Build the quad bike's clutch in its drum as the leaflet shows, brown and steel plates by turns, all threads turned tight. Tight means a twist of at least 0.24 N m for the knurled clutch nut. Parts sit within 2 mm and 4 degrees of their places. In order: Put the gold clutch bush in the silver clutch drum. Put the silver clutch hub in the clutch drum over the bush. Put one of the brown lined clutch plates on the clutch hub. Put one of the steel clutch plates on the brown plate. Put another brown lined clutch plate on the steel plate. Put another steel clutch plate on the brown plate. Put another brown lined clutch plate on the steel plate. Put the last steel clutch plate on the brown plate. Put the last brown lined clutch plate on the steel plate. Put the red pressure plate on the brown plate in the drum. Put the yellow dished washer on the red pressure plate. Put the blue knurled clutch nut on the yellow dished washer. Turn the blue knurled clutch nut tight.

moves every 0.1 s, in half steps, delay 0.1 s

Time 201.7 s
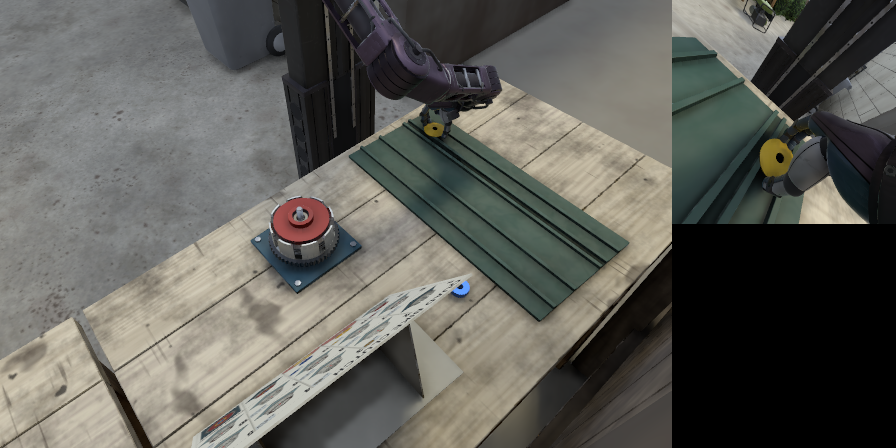C551 R552693477499600502438498578046t513509604i518569605m504568605r492533555l482532550e520618430

hold
hold
hold
R500466500500504500500
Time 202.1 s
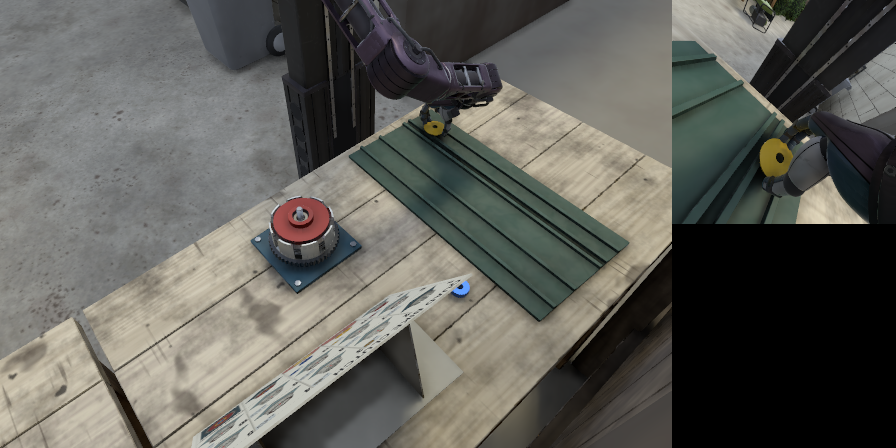C551 R552691477499600502438498578046t513510604i518569605m504568605r492533555l482532550e520617429

R498430499500512500500
R489402489500522500500e475436443
R478394479500532500500e463420434
R464396465500536500500e437420430
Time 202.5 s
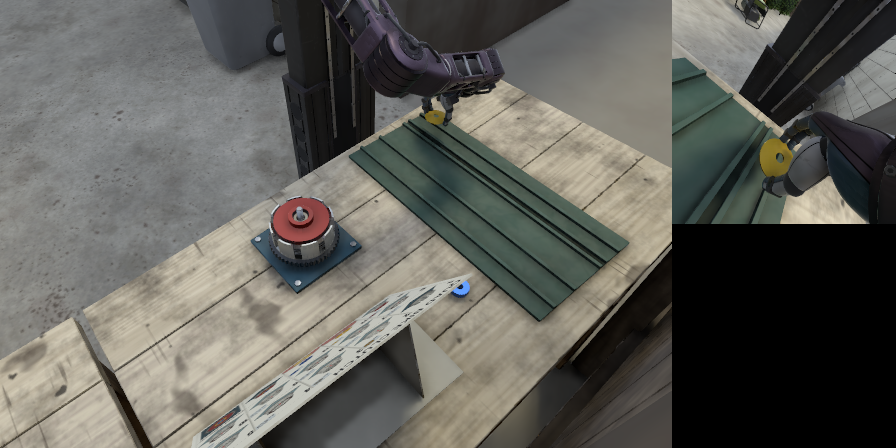C551 R551680476499600502444498583046t513510604i518569605m504568605r492533555l482532550e517611423

R454404454500538500500e414426434
R445416444502538501500
R437424437502538501500
R431436430502536501500
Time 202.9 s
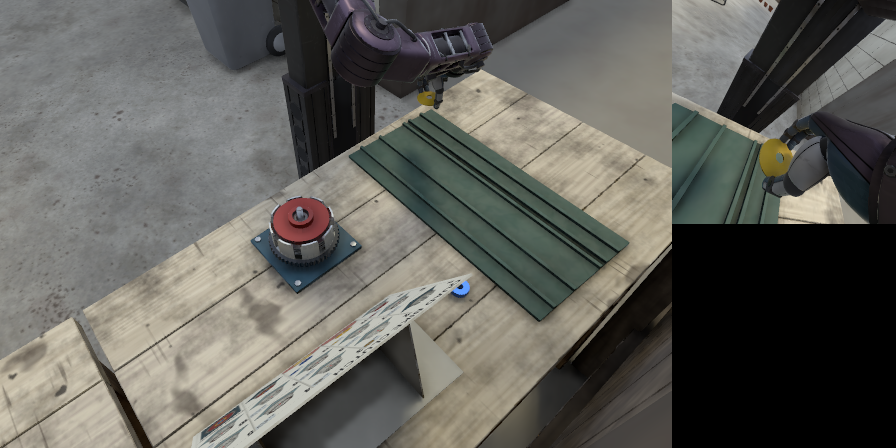C551 R543661467500600502467499594046t513510604i518569605m504568605r492533555l482532550e502595410

R428444427499534502500
R427454424499532502500
R427460422499532502500e363462509
R424468421500532500500e369462522
